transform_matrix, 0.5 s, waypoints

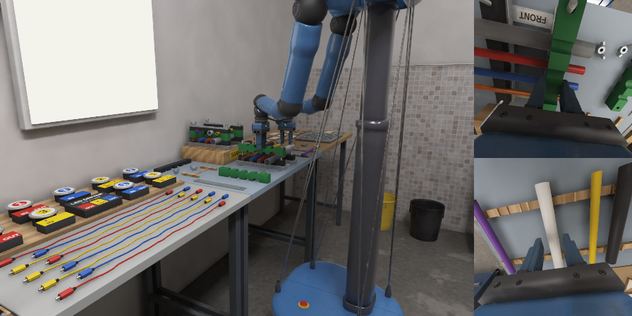R 443 -462 61, 0 0 -100, 100 1 0, 40. L 421 -92 103, 0 0 -100, 0 100 0, 30. Base. Camera -359 1423 456, 51 -83 -23, -86 -52 -1
right matrix: -0.007 1.000 -0.001 0.443 1.000 0.007 0.000 -0.462 0.000 -0.001 -1.000 0.061; gripper: 0.040
left matrix: -1.000 -0.004 -0.002 0.421 -0.004 1.000 0.005 -0.092 0.002 0.005 -1.000 0.103; gripper: 0.030
base: 0.000 0.000 0.000

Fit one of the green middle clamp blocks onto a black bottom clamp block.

right matrix: -0.008 1.000 -0.001 0.443 1.000 0.008 -0.002 -0.462 -0.002 -0.001 -1.000 0.061
left matrix: -1.000 -0.004 0.000 0.420 -0.004 1.000 0.003 -0.092 0.000 0.003 -1.000 0.078; gripper: 0.042
